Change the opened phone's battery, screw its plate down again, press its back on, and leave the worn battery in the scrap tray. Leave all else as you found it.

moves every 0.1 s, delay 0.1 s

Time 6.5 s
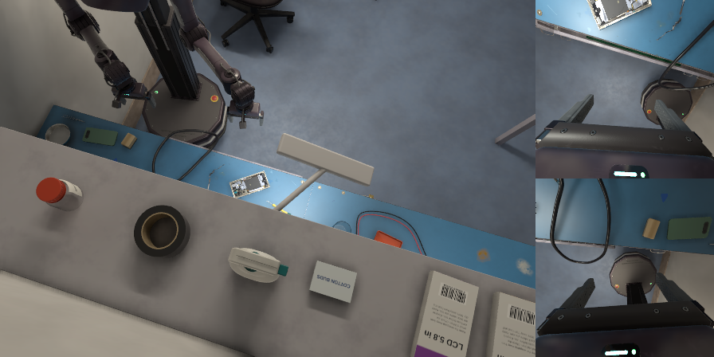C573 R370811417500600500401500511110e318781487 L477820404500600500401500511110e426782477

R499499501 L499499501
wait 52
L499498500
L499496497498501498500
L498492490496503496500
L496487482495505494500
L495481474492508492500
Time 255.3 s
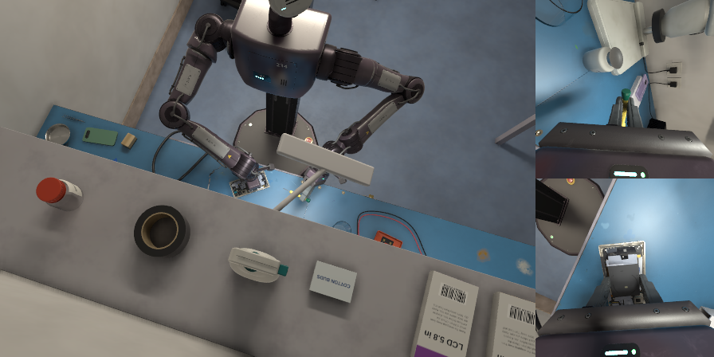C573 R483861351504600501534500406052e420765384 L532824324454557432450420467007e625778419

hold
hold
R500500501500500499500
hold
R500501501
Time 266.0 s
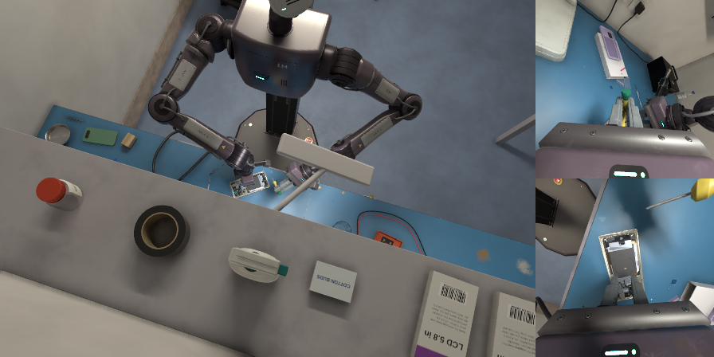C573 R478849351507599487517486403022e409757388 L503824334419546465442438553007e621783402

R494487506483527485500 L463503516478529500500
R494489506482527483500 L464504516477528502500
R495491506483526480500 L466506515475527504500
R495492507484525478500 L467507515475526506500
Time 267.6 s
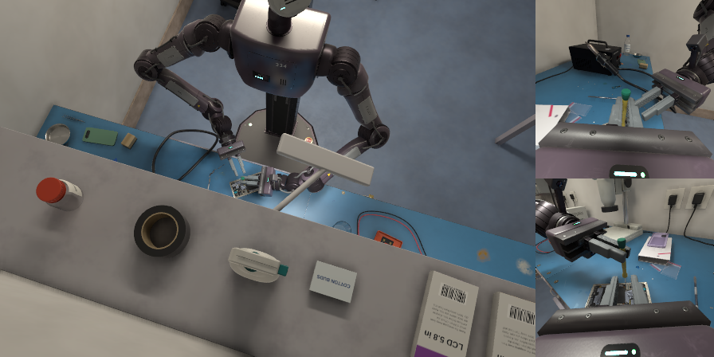C573 R472842353536533413408500462022e388782442 L472833346404524512513500599007e598797383

R503503495
hold
hold
hold
hold
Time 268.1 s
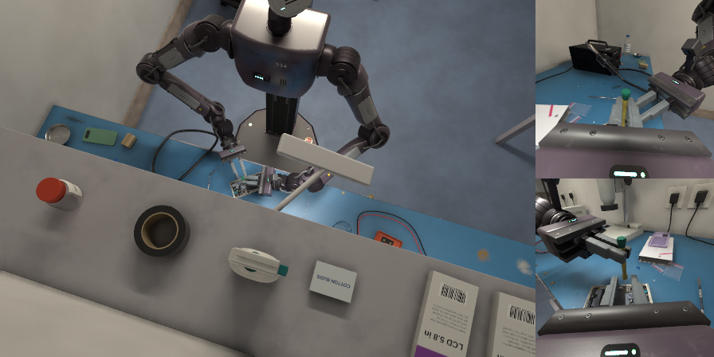C573 R472843351536533413408500461022e389783441 L472833346404524512513500599007e598797383

hold
hold
hold
hold
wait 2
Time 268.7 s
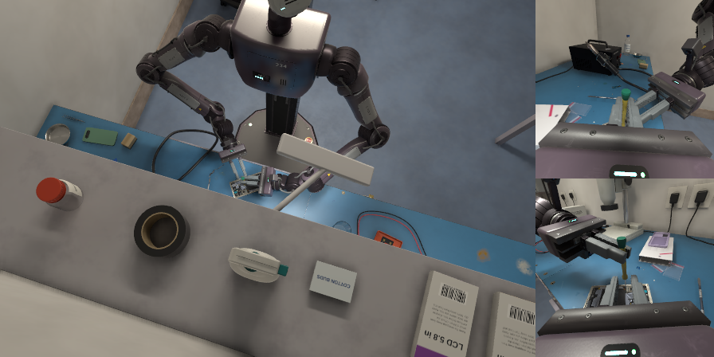C573 R472843351536533413408500461022e389783441 L472833346404524512513500599007e598797383

L501500500
L502500500
hold
R501499501
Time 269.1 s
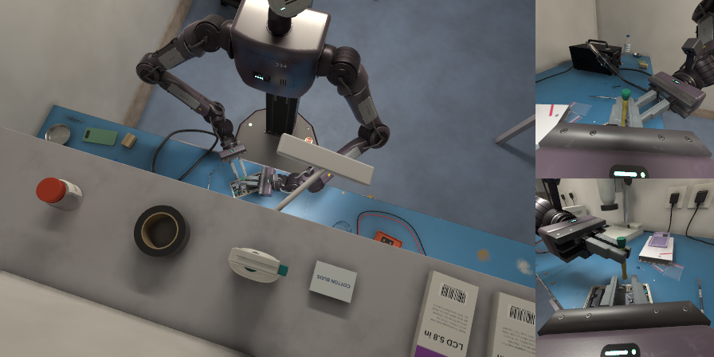C573 R472843351536533413408500461022e389783441 L473833346404524512513500599007e598797383

hold
hold
hold
R501500500
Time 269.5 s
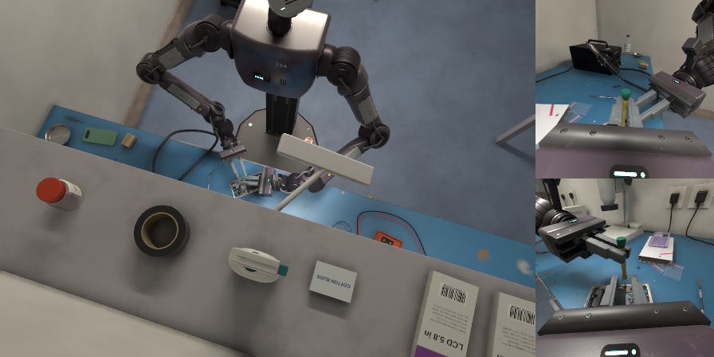C573 R473843351536533413408500461022e389783441 L473833346404524512513500599007e598797383

R502500497
R504499492499500499500
R506499488
R507500487500499500500e504503487
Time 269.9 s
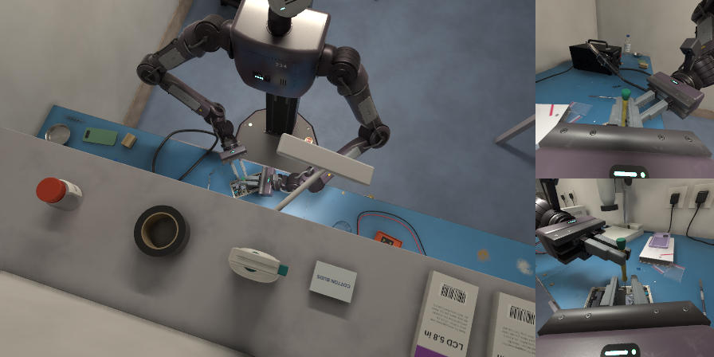C573 R474843349537532413408501461022e390785439 L473833346404524512513500599007e598797383

R506500488e503501487
R504499489 L500499501
R504499492
R503499495
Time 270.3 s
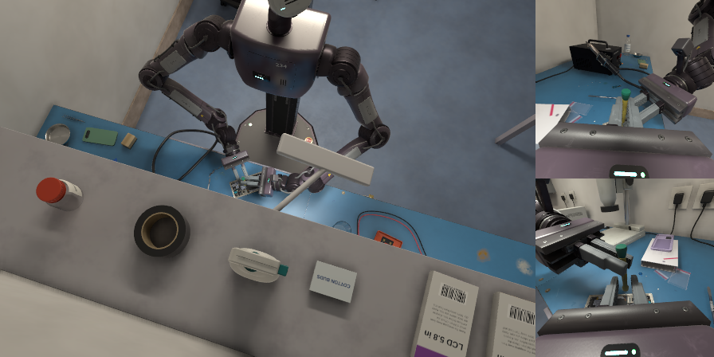C573 R476843343537532413408500461022e391785435 L473833346404524512513500599007e598797383

R501499498
hold
hold
hold
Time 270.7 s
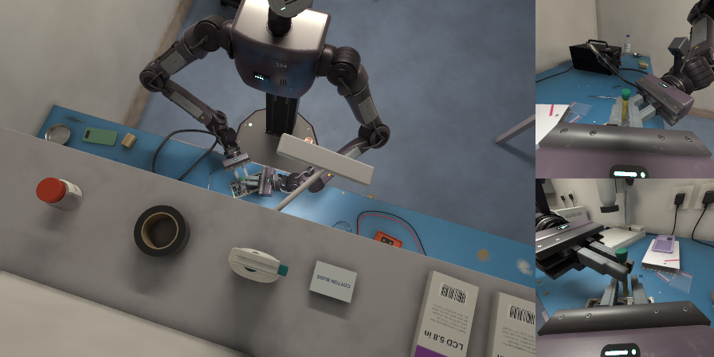C573 R477843342537532413408500461022e392786434 L473833346404524512513500599007e598797383

R500500501500500500496
hold
R500500501500500500496
hold
hold
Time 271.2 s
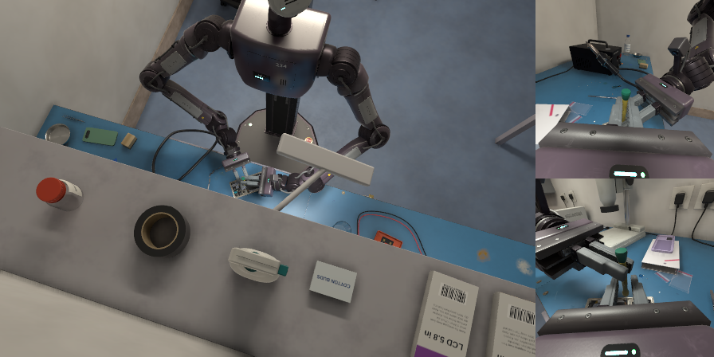C573 R477843342537532413408500461018e392786434 L473833346404524512513500599007e598797383

R501499501500500500496
hold
R500499500499500500496
hold
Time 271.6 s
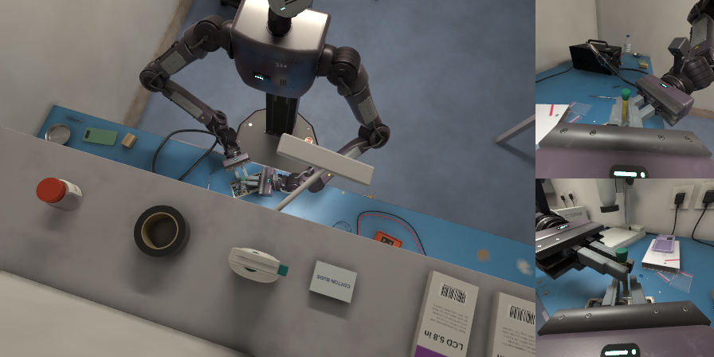C573 R477843342537532413408500461014e392786434 L473833346404524512513500599007e598797383

R500499501500500500496
hold
R501499501500500500497
hold
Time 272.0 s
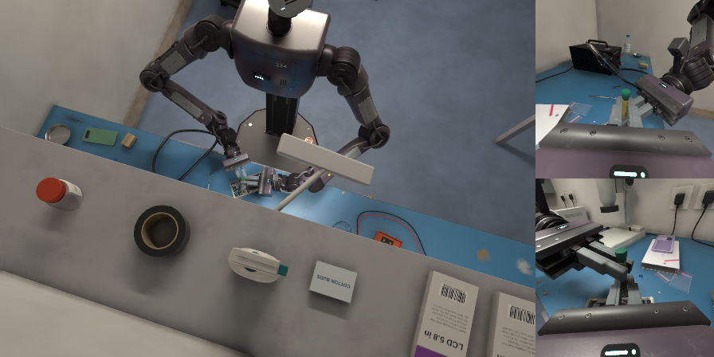C573 R477843342537532413408500461009e392786434 L473833346404524512513500599007e598797383

hold
hold
hold
L500500501500499500516
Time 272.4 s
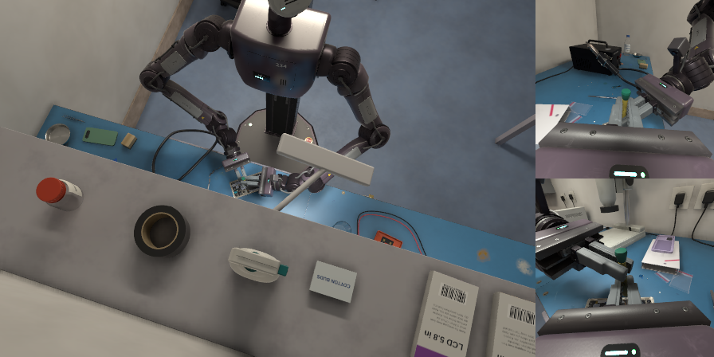C573 R477843342537532413408501461008e392786434 L473833346404524512513500599007e598797383

hold
L500499501500500500500
hold
hold
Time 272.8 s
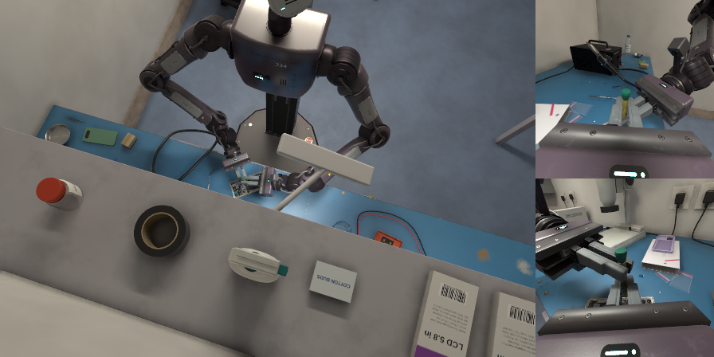C573 R477843342538532413408501461008e392786434 L473833346404523512512500599020e598797383

hold
hold
L500497501
L501493501
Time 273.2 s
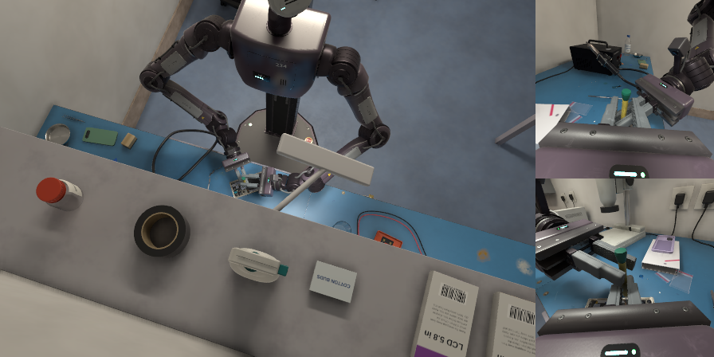C573 R477843342537532413408500461008e392786434 L473833346404523512512500599023e598797383

L502489500
L502486500
L501485501
L501488501
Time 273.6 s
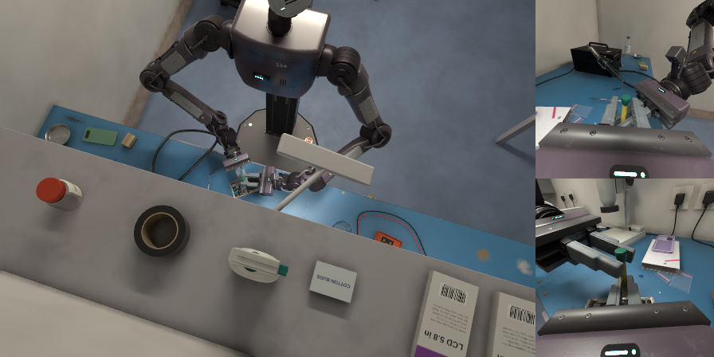C573 R477843342537532413408500461008e392786434 L473828346404524512512500599023e600796383

L500492501
hold
hold
hold
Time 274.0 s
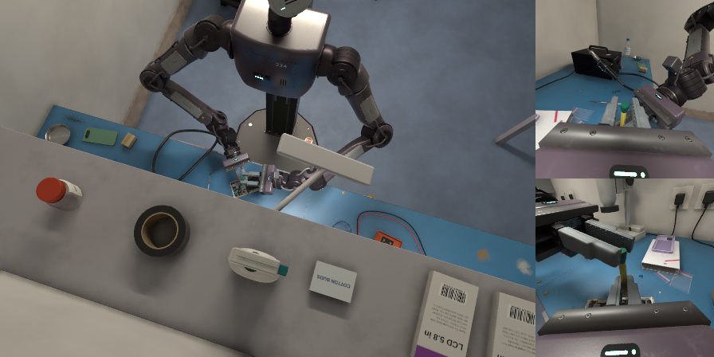C573 R477843342537532413408500461008e392786434 L473826346404524512512500599023e600796383

L501499501500500500476
hold
hold
hold
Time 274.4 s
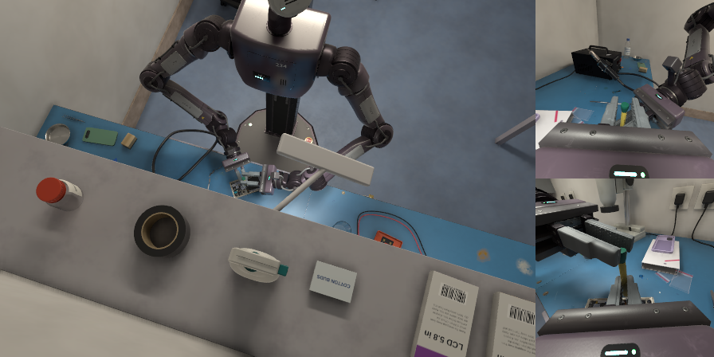C573 R477843342537532413408500461008e392786434 L473826346404524512512499599023e600795383

hold
hold
hold
hold
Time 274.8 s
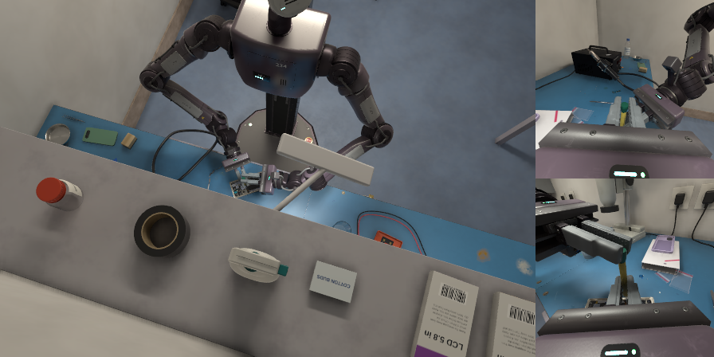C573 R477843342537532413408500461008e392786434 L473826346404523512512499599013e600796383

hold
R500499501500500500512
hold
hold
hold
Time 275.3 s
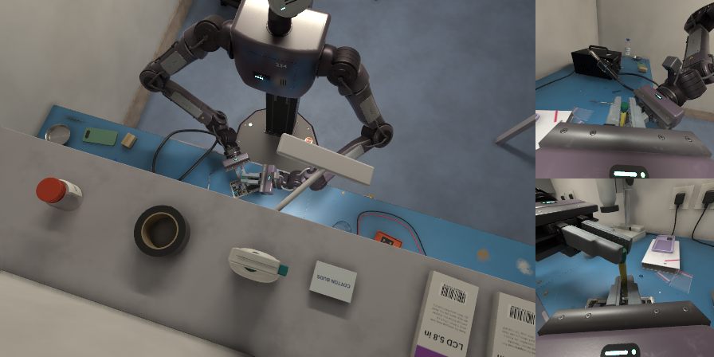C573 R477843342537532413408501461008e392786434 L473826346404523512512499599013e600796383

hold
R500500501
R499500502
R499500505
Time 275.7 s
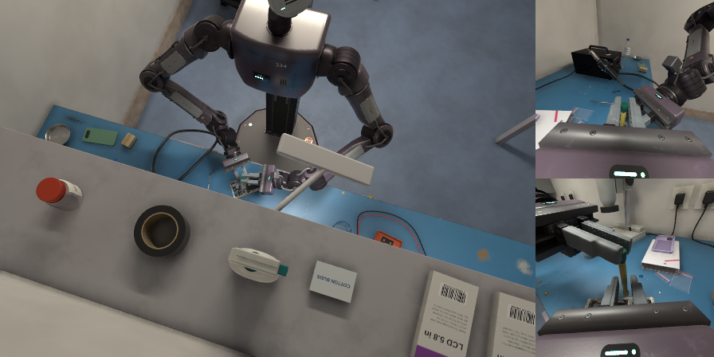C573 R477843342537532413408500461020e392786434 L473826346404524512512499599013e600796383

R497499509
R495498513
R495497514
R496496513
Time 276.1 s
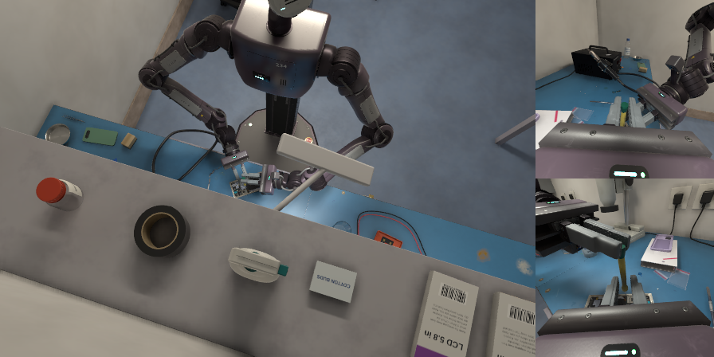C573 R475843346537532413408500461020e390784438 L473826346404524512512499599013e600796383

R497496510 L500501501
R498496506 L501503500
L501505500500500501500
R501498501 L501508501500499502500
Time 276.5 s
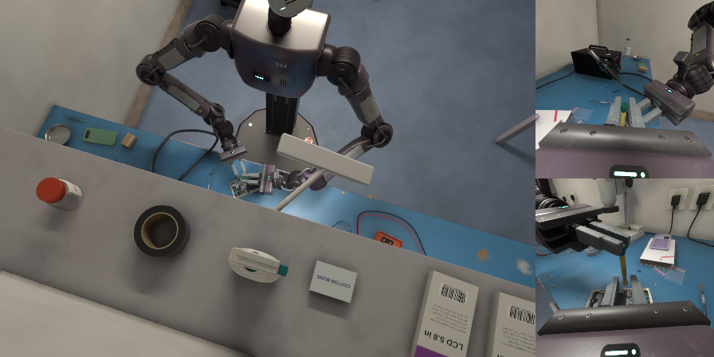C573 R473841349537532413408501461020e389783440 L473827346404523512512500599013e600796383

L501507501
L501504501499500501500
L501502501
L500501501
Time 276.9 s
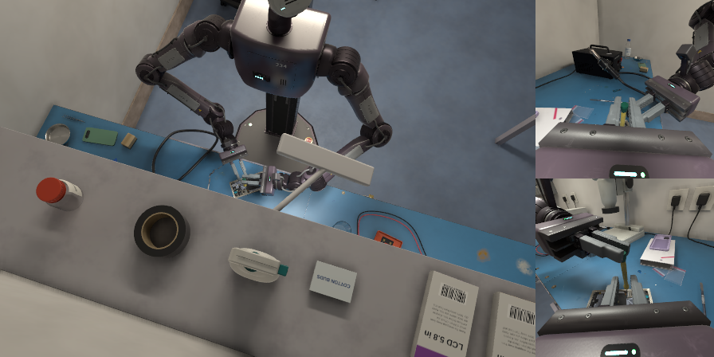C573 R474841349537532413408500461020e389783440 L474830346403521511512500599013e600797384

hold
hold
hold
hold
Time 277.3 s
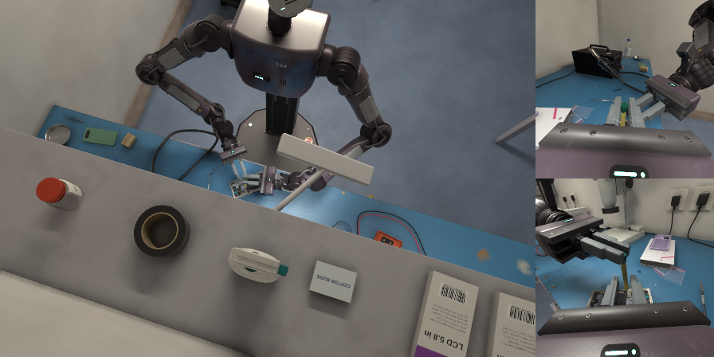C573 R474841349537532413408500461020e389783440 L474830346403521511512500599013e600797384

hold
hold
hold
hold
hold
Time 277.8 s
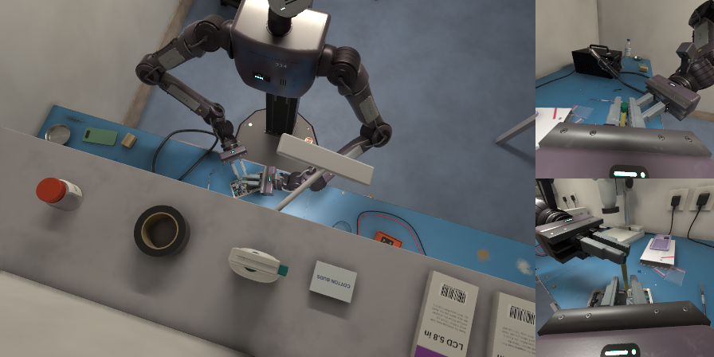C573 R474841349537532413408501461020e389783440 L474830346403521511512500599013e600797384

hold
hold
hold
hold
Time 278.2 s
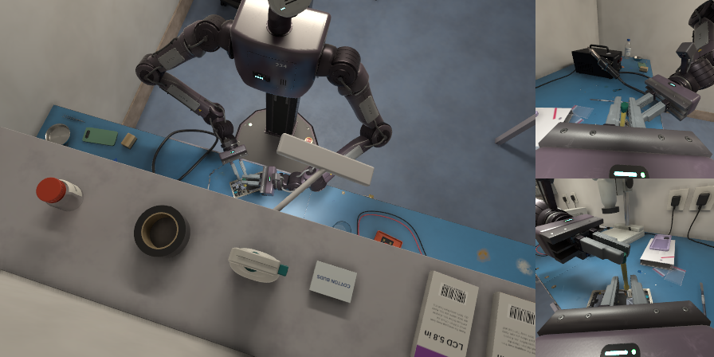C573 R474841349537532413408501461020e389783440 L474830346403521511512500599013e600797384

hold
hold
hold
hold
hold
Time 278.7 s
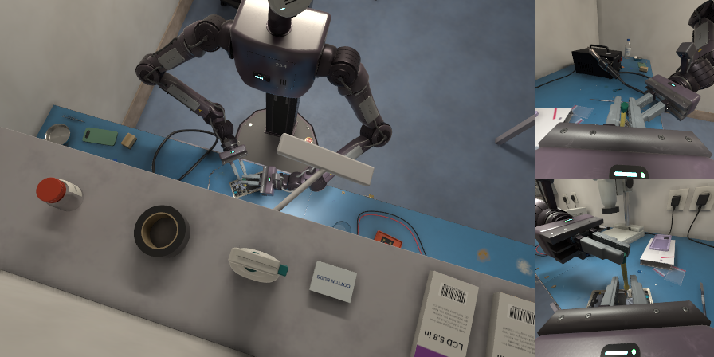C573 R474841349537532413408501461020e389783440 L474830346403521511512500599013e600797384

hold
hold
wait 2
L501501501
L501502502500501499500
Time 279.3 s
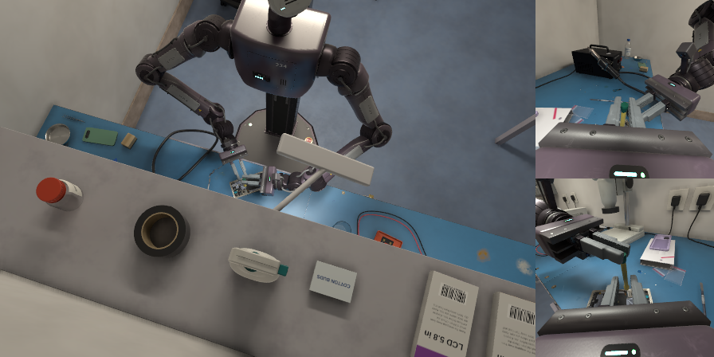C573 R474841349537532413408501461020e389783440 L474830346403521511512500599013e600797384

L500502502
L500501501
hold
hold
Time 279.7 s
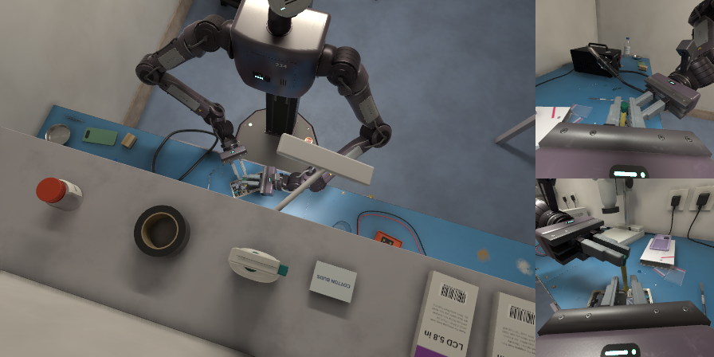C573 R474841349537532413408501461020e389783440 L474831346403522512513500599013e599797384

hold
hold
hold
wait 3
R500499500
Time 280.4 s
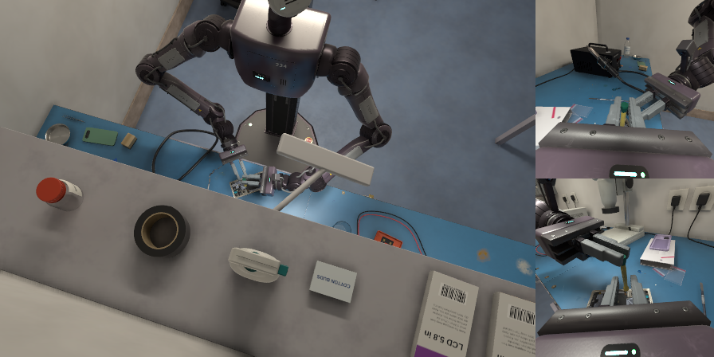C573 R474841349537532413408501461020e389783440 L474831346403522512513500599013e599797384

R502500497 L501503501
R503500492500501500500 L501505501
R500500489501501498500 L501506501
R497501487502500496500 L501506502
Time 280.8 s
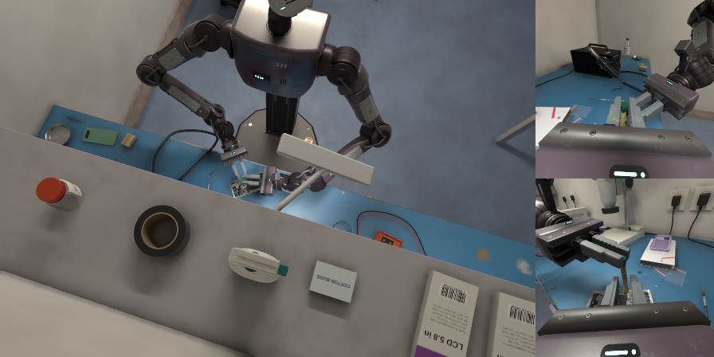C573 R475841347537532413408501461020e390783438 L474831346403521512513501599013e599797384

R501502481
R505503474 L501507503
R507504471e511508478 L502507503501500498500
R508505473e512508478
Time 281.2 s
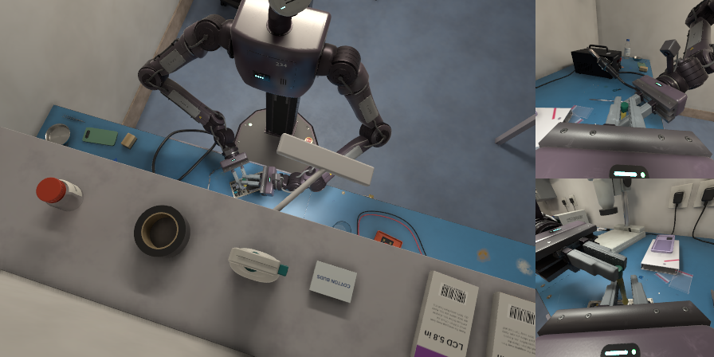C573 R477842338539532414408505460021e393786432 L473831346403521511512501599013e599797384

R511504486498501506500e512509485 L502506502
R513501502497501509500e510509493 L502506500
R507498517497500506500e502504503 L502506499
R495496525
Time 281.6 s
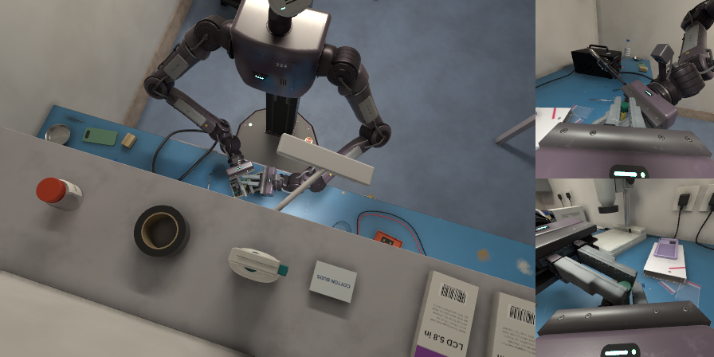C573 R481843334535532412408496462021e396789429 L474831346403520512513500599013e599797384

R492495530
R491494528 L500507500
R489496515502500495500 L501507502
R487498500504500491500 L501507504
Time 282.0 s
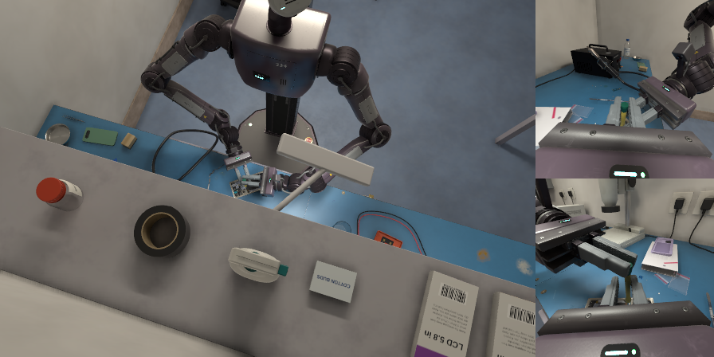C573 R476841345536532412408498461020e391785436 L474831346403521512512501599013e599797384

R493501485503500493500 L501507504
R504503476 L501508503
R508504472500498500500 L502508504
R510504475500495502500 L503508503
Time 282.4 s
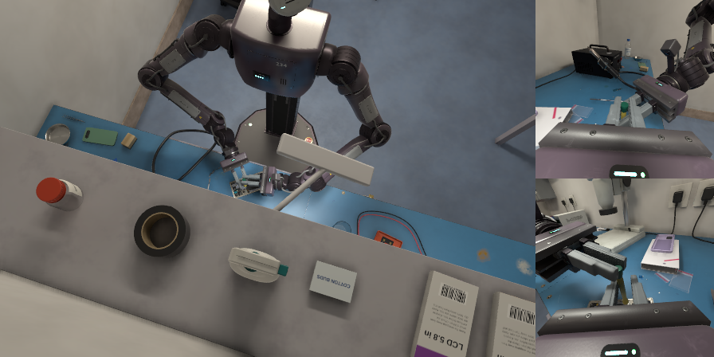C573 R477842339539532414408506460021e392785432 L473831346403521511512501599013e599797384

R514503487497493506500e506501483 L502508502
R516501501495492509500e504500488 L502508500
R511499510497493506500 L502508499
R502498511499495502500
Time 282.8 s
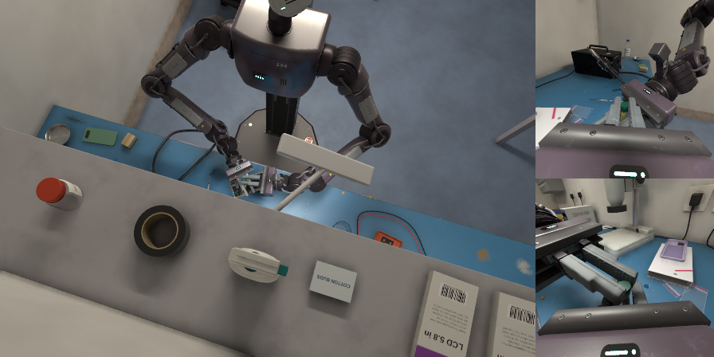C573 R483843335545532417413496451021e393785427 L474831346403520512513500599013e599797384

R500498512 L501508499
R499498512
R499498512 L500508498
R498498512500501500500 L500508497
